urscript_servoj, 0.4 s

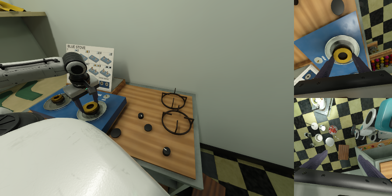R joints 114 103 -84 141 -69 113 -139, 220 -381 211, 0 0 -100, 0 100 0, 128. L joints 79 116 -79 132 79 -95 114, 219 539 135, -4 29 -96, -99 -14 0, 73. Torso joints 361. Base. Head 40 41. Camera 134 54 518, 57 48 -66, 64 -76 0
servoj([1.9951, 1.8000, -1.4611, 2.4536, -1.2093, 1.9699, -2.4193]) # right
rq_move(0) # right
servoj([1.3778, 2.0177, -1.3734, 2.2994, 1.3737, -1.6569, 1.9898]) # left
rq_move(110) # left
set_torso([0.361])
set_base([0.000, 0.000, 0.0000])
set_head([0.7003, 0.7201])

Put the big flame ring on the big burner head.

servoj([1.3790, 2.0177, -1.3657, 2.2990, 1.3792, -1.6636, 1.9879]) # left
rq_move(90) # left
set_base([0.000, 0.000, -0.0003])
